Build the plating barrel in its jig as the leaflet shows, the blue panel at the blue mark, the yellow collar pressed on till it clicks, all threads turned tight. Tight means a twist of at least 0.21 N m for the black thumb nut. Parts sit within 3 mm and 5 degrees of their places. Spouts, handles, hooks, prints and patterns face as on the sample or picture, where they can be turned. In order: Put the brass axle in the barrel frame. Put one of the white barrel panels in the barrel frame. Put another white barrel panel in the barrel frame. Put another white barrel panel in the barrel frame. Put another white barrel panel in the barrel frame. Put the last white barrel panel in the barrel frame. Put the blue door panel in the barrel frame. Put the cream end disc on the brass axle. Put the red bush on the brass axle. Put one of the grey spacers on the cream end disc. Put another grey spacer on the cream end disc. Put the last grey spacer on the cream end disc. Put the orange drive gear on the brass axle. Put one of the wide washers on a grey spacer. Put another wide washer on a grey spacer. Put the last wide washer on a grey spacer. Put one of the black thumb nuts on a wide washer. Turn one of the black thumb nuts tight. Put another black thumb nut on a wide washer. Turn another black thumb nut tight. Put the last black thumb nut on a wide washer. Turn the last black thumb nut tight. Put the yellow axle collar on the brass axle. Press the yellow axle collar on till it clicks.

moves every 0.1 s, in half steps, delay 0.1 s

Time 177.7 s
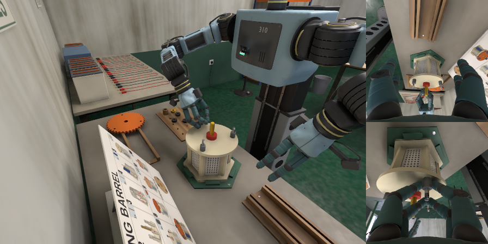C533 R515592397549583473550499587011t519487631i519514631m481507627r481494627e485546489 L559581338472591532424500435112t519566631i519434631m481434631r481566631e649519337

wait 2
Lt500489500i500502499m500502499r500496500
Lt500487501i500513503m500513503r500494501
Lt500486501i500523506m500523506r500494501
Lt500487499i500523504m500523504r500493500
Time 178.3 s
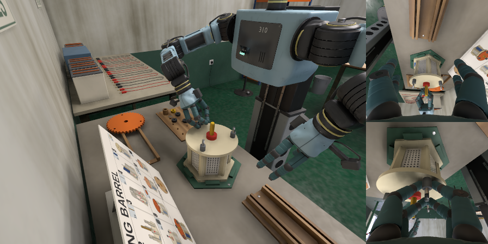C533 R515592397548583473550499587011t519487631i519514631m481507627r481494627e485546489 L559581338472591532424500435094t519554632i519444634m481444634r481561632e649519337

Li500523502m500523502r500493500
Li500523500m500523500r500493500
Li500520499m500520499r500492500
Li500516498m500516498r500492500
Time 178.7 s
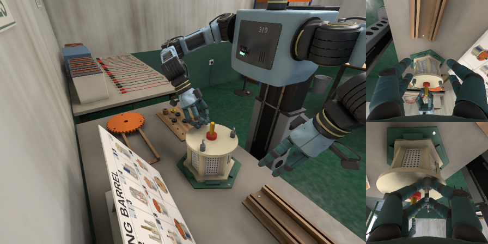C533 R515592397548583473550499587011t519487631i519514631m481507627r481494627e485546489 L559581338472591532424500435061t519544631i519468636m481467636r481554632e649519337

Li500511497m500511497r500492499
Li500508496m500509496r500494499
Li500506497m500507497
Li500504498
